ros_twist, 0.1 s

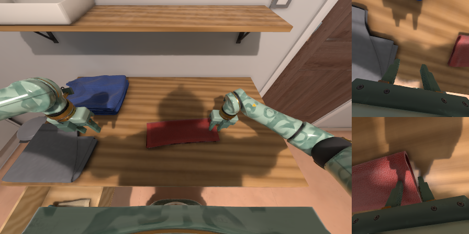R 479 -199 776, 0 15 -99, 1 -99 -15, 36. L 397 335 903, 8 -6 -100, 1 -100 6, 49. Base. Head 0 54. Camera 148 0 1338, 58 0 -81, 0 -100 0

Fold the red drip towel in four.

right_twist: {linear: {x: 0.000, y: 0.012, z: -0.002}, angular: {x: 0.00, y: 0.00, z: 0.00}}
right_gripper: {position: 0.028}
left_twist: {linear: {x: 0.000, y: 0.000, z: 0.000}, angular: {x: 0.00, y: 0.00, z: 0.00}}
left_gripper: {position: 0.049}
cmd_vel: {linear: {x: 0.000, y: -0.002}, angular: {z: -0.01}}
head: {pan: 0.00, tilt: 0.00}
